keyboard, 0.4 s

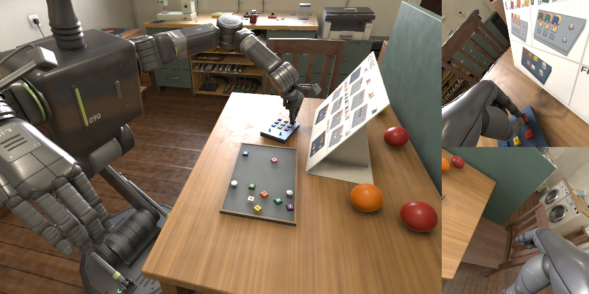R -208 271 227, 0 100 0, 87 0 -50, 96, tips 15 -12 123, 21 106 124, 4 106 125, -13 107 122, -28 104 102. L 258 511 860, 0 100 0, -57 0 -82, 0, tips 15 -38 124, 16 -53 126, 7 -44 72, -10 -40 64, -21 -39 58. Camera 560, -2 60 80, 100 4 0

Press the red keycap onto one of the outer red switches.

L> a9 r20 s20 e1 z15 thumb 1 6 0 index 0 -10 -1 middle 0 0 3 ring 0 1 3 little 0 1 3
